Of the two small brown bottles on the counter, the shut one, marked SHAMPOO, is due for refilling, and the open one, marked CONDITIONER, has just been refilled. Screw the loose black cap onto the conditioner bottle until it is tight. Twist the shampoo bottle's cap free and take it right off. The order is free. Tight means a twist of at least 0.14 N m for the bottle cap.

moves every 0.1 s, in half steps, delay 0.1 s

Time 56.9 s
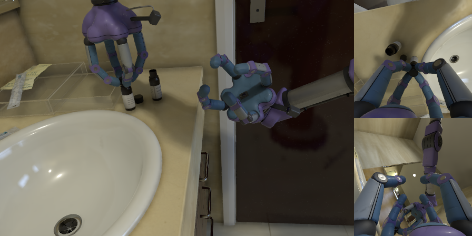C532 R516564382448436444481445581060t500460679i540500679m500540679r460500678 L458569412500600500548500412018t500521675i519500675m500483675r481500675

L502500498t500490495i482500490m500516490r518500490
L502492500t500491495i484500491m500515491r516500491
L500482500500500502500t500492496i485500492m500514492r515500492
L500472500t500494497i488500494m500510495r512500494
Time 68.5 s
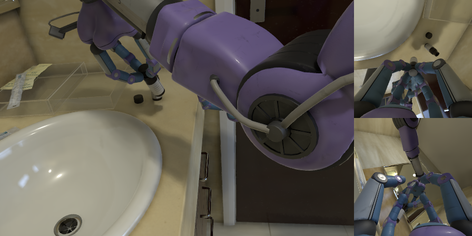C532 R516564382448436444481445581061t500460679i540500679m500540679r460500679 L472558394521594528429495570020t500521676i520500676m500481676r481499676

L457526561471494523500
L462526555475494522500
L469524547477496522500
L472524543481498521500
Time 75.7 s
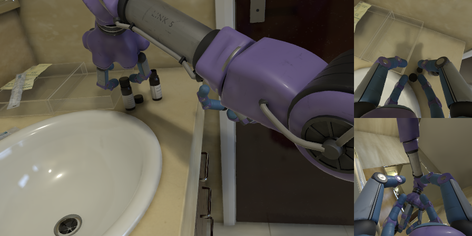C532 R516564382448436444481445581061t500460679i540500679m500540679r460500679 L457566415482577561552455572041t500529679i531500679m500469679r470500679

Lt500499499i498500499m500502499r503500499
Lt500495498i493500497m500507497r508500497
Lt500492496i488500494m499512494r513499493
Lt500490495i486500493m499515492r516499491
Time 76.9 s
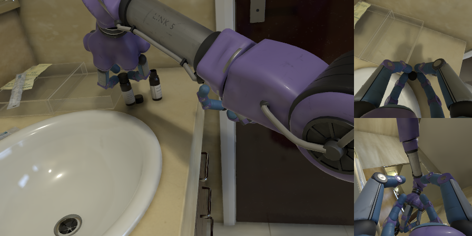C532 R516564382448436444481445581061t500460679i540500679m500540679r460500679 L457566415481577561552455572023t500519674i517500672m505476676r479506675

L500484498t500501501r505494498
L501478496t500508505i509500506m496496504r493496504
L501472494t500508504m495495504r492495504
L503472493m494496503r493494503
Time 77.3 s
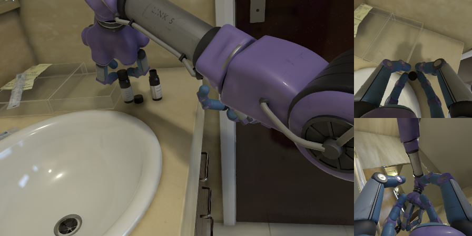C532 R516564382448436444481445581061t500460679i540500679m500540679r460500679 L457561414481577561552455572034t500525678i524500678m502472679r473503679

L501482496m495499501r497495501
Lr499496501
hold
Lm499502499r502498500
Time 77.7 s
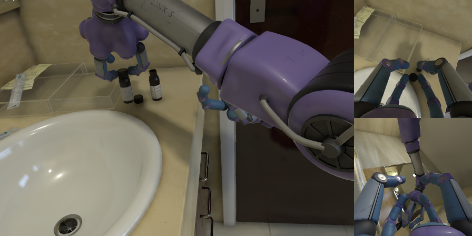C532 R516564382448436444481445581061t500460679i540500679m500540679r460500679 L458559413481577561552455572038t500527679i527500679m498469681r468498681

Lm500503498r504499498
Lm500504498r505500498
Lm500504498r505500498
Lr505500498
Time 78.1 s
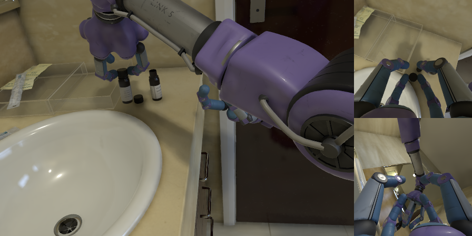C532 R516564382448436444481445581061t500460679i540500679m500540679r460500679 L458559413481577561552455572038t500527679i527500679m499470680r470499680

Lm499504498
Lm499504498r505499498
Lm499505498
hold
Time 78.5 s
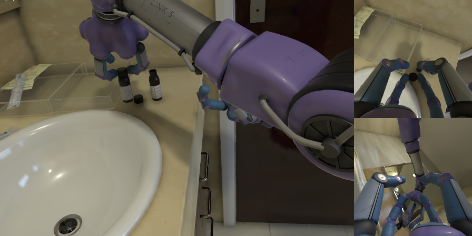C532 R516564382448436444481445581061t500460679i540500679m500540679r460500679 L458559413481577561552455572037t500527679i527500679m500471679r472500679

Lr504498498
hold
L500498514500502500500r505498498
L498490549500504500500
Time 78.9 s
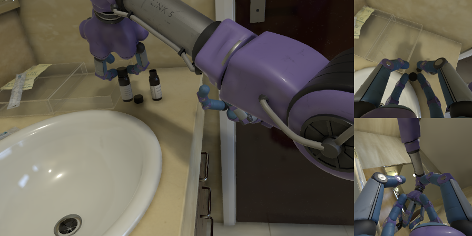C532 R516564382448436444481445581061t500460679i540500679m500540679r460500679 L458559414482577562552455572036t500527679i527500679m501472679r472501679

L498486577500506500500m497505498
L500492589500506500500
L502502589500506500500r504497498
L504506590500506502500
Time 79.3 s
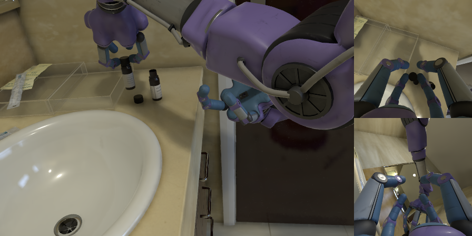C532 R516564382448436444481445581061t500460679i540500679m500540679r460500679 L457558432485577562555454570036t500527679i527500679m501472679r473501679

L504508588500506502500
L505512584m496505498
L502516577502502500500r504496498
L500520563
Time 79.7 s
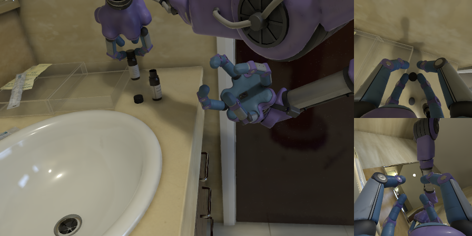C532 R516564382448436444481445581061t500460679i540500679m500540679r460500679 L458561451487577563558454568036t500527679i527500679m501472679r473501679

L497522543
L499528520500500502500
L499526506
L500516500
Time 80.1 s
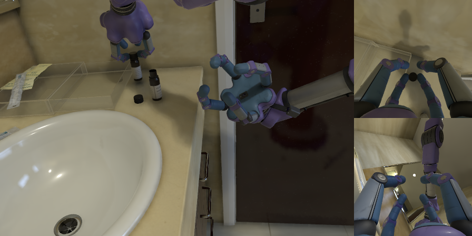C532 R516564382448436444481445581061t500460679i540500679m500540679r460500679 L458566457487577563558455568036t500527679i527500679m500472679r472501679

Lr504496498
Lm496505498
hold
Lt500508500i509500500m496496499r495495499
Lt500517500i518500500m495485499r484495499
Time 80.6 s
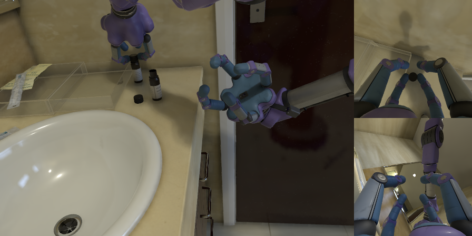C532 R516564382448436444481445581061t500460679i540500679m500540679r460500679 L458566456487577563558455568036t500528679i527500679m500472679r472501678

Lm496482499r481495499
Lm498484500r483498500
Lm503493501r494503501
Lm504499501r500504501
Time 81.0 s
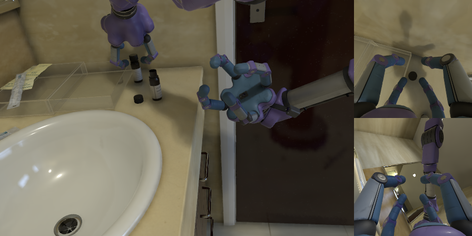C532 R516564382448436444481445581061t500460679i540500679m500540679r460500679 L458566456487577563558455568070t500544679i544500679m496455678r453496677

hold
hold
L502490498
L502462490
